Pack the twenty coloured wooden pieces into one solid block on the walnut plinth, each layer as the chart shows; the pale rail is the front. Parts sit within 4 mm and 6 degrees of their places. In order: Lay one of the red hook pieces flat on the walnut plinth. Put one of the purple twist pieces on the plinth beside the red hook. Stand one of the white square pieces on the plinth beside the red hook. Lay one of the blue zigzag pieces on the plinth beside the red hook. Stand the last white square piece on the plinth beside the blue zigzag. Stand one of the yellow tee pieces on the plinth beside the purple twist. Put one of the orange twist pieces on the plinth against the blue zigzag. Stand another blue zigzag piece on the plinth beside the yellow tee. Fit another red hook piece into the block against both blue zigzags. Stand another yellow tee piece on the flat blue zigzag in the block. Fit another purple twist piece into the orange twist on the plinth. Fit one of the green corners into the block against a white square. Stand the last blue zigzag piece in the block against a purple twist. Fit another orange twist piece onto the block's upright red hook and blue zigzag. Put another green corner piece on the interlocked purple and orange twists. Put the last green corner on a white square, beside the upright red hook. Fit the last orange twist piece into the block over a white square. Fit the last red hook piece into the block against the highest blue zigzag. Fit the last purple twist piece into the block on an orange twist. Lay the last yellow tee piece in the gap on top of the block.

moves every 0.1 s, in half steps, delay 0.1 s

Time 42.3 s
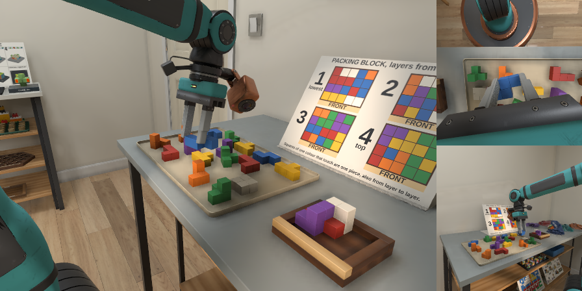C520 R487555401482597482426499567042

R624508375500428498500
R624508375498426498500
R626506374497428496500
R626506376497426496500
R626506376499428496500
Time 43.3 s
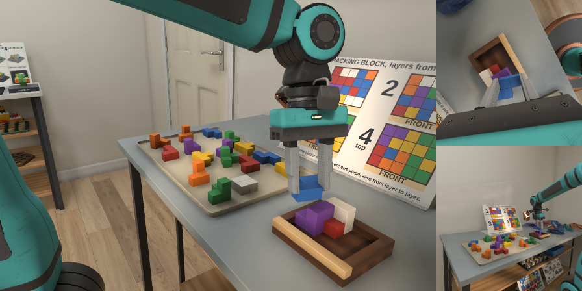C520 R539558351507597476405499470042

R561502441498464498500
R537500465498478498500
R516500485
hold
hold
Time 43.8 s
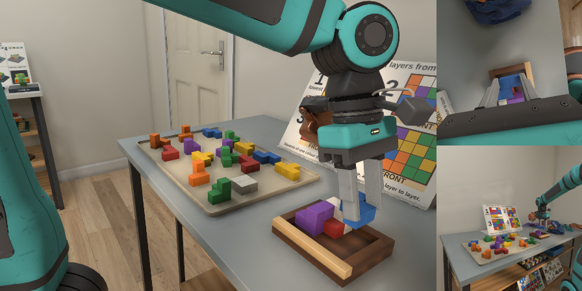C520 R551559338513597478416500446042

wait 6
R498500498
R498504498
R497508496
R497510496
R497512496
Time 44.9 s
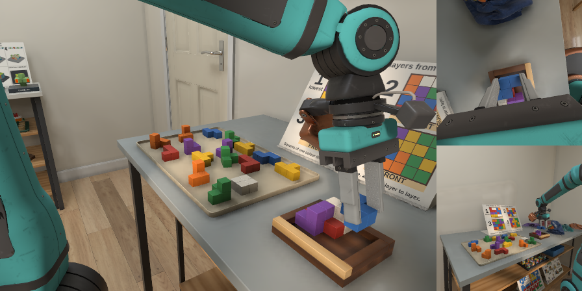C520 R552560338514597478416500446042

R498512498
R498512500
R498512500
R498512500
R498512498
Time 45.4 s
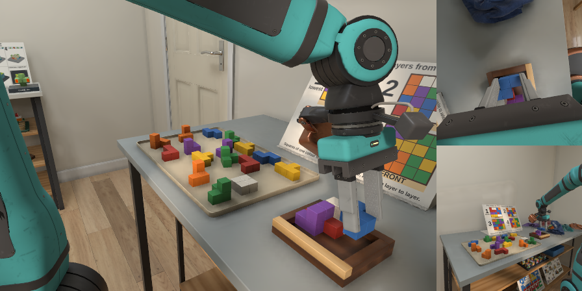C520 R552563338514597478416500446042

R498512498
R498512498
R498512500
R498512500
R496510501
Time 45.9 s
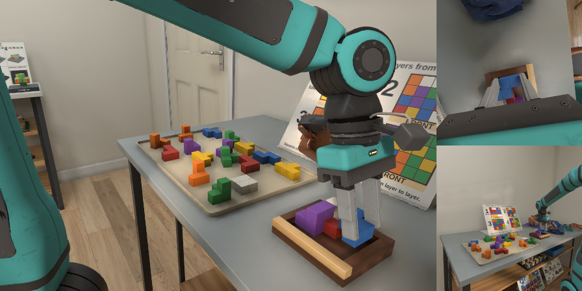C520 R552566337514597478416500446042

R496508503
R496506503
R496506503
R496508501
R498510500
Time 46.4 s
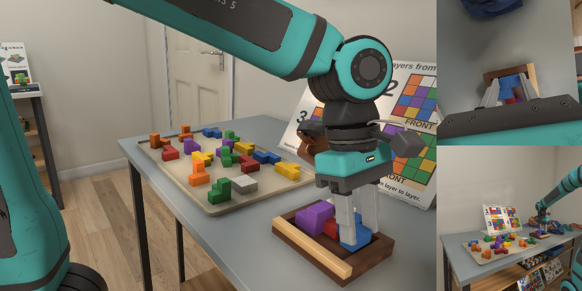C520 R551569338514597478416500446042

R498512500
R500514500
R500512500
R500510500
hold
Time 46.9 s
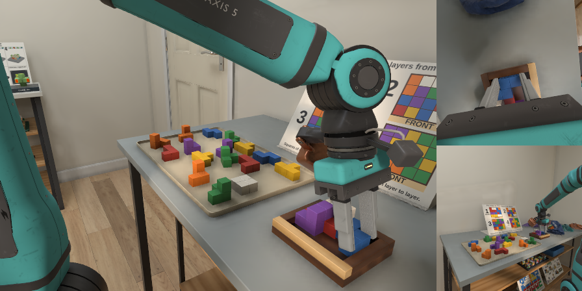C520 R551572338514597478416500446042

R498502500
hold
hold
R498498500500500500510
R498498500500500500507
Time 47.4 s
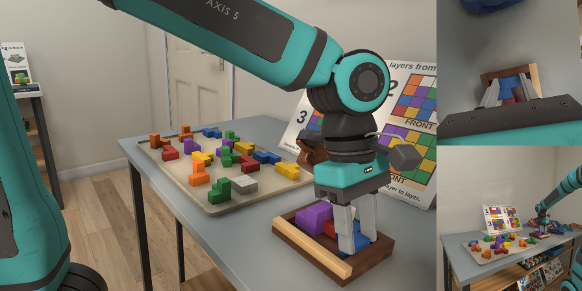C520 R552573338514597478416500446042

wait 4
R496490501
R496480503
R493458507
R490438512
R485422517504500501500
